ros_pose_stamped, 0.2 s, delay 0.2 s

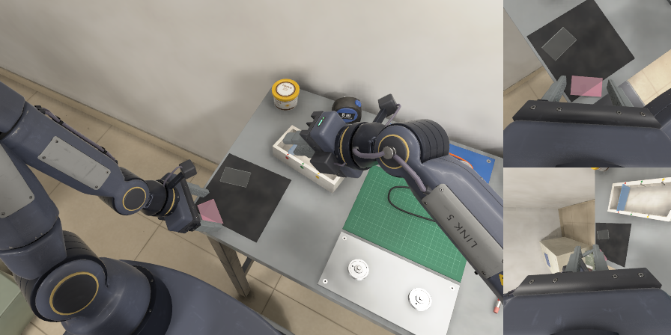R 437 -26 209, 13 77 -62, 5 -63 -77, 22. L 313 122 25, 42 -33 -85, -63 -78 0, 79. Camera 101 -177 751, 41 31 -86, 48 -87 -9
right_pose: {position: {x: 0.4368, y: -0.0260, z: 0.2089}, orientation: {x: -0.901, y: 0.004, z: -0.068, w: 0.428}}
right_gripper: {position: 0.0218}
left_pose: {position: {x: 0.3132, y: 0.1216, z: 0.0253}, orientation: {x: 0.906, y: -0.319, z: 0.262, w: 0.091}}
left_gripper: {position: 0.0790}

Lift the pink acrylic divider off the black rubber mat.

right_pose: {position: {x: 0.4367, y: -0.0261, z: 0.2089}, orientation: {x: -0.901, y: 0.004, z: -0.068, w: 0.428}}
left_pose: {position: {x: 0.3125, y: 0.1216, z: 0.0198}, orientation: {x: 0.906, y: -0.319, z: 0.263, w: 0.090}}
